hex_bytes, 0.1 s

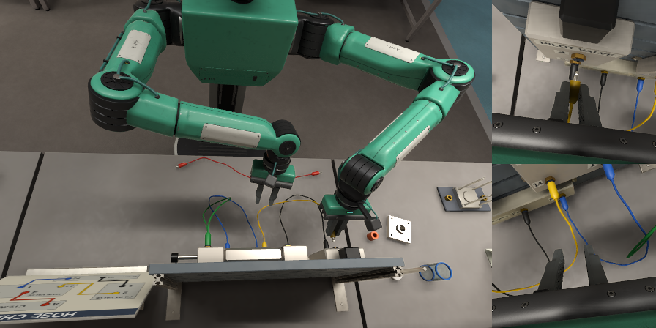R 148 739 254, -6 89 -44, -99 0 13, 28. L 332 721 167, 1 91 -41, -100 0 -3, 13. Base. Camera 939, 11 89 44, 99 -13 0

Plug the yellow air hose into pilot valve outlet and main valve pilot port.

800800800800800800BFA8267F5808800800800FEF800800800
